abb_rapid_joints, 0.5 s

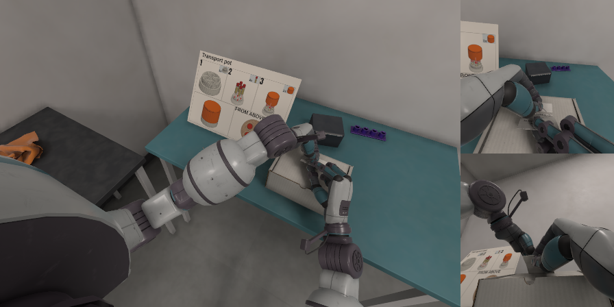R joints -1 2 -11 112 134 -21 -100, 579 3 147, 71 69 -17, 42 -22 88, 0, tips 22 47 153, 25 64 155, 9 55 81. L joints 29 22 -30 119 16 -74 68, 644 13 122, 15 -56 -82, -96 -27 1, 0, tips 24 -51 152, 27 -66 155, 9 -55 80. Torso joints 550. Base. Head 29 50. Camera 118 37 675, 56 31 -77, 48 -88 0
T_ROB_R: MoveAbsJ [-1.1,2.0,-10.7,111.8,133.6,-20.5,-100.3], vmax, fine, tool0;
T_ROB_R: g_MoveTo 0.0;
T_ROB_R: Set_thumb [21.5,47.0,152.8];
T_ROB_R: Set_index [25.4,64.1,154.8];
T_ROB_R: Set_middle [9.0,55.3,81.0];
T_ROB_L: MoveAbsJ [29.4,21.9,-29.7,118.7,16.4,-74.3,68.3], vmax, fine, tool0;
T_ROB_L: g_MoveTo 0.0;
T_ROB_L: Set_thumb [23.7,-51.0,151.7];
T_ROB_L: Set_index [26.7,-66.3,154.7];
T_ROB_L: Set_middle [8.6,-55.2,80.3];
Set_torso [549.8];
Set_base [0.0,0.0,0.0];
Set_head [28.8,50.5];

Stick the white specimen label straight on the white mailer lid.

T_ROB_R: MoveAbsJ [-0.3,2.8,-11.1,112.5,133.3,-19.3,-99.2], vmax, fine, tool0;
T_ROB_R: Set_thumb [21.7,43.5,152.9];
T_ROB_R: Set_index [24.7,69.5,154.4];
T_ROB_R: Set_middle [9.0,54.8,82.1];
T_ROB_L: MoveAbsJ [29.3,21.7,-29.9,118.1,15.8,-73.7,68.3], vmax, fine, tool0;
T_ROB_L: Set_thumb [22.1,-57.6,149.3];
T_ROB_L: Set_index [27.4,-59.6,152.2];
T_ROB_L: Set_middle [8.6,-55.7,79.2];
Set_base [0.1,0.0,0.0];
